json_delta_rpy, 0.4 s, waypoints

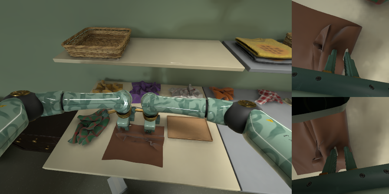R 437 17 853, 0 0 -100, 100 1 0, 20. L 441 137 854, 1 0 -100, 100 0 1, 20. Base. Head 6 46. Camera 136 8 1406, 69 7 -72, 10 -100 0

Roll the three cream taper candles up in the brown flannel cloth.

{"right": {"position": {"x": -20.7, "y": -1.1, "z": -0.3}, "rotation": {"roll": 0.0, "pitch": 0.2, "yaw": 0.0}}, "left": {"position": {"x": -20.5, "y": -0.2, "z": -0.2}, "rotation": {"roll": 0.0, "pitch": 0.1, "yaw": 0.0}}}
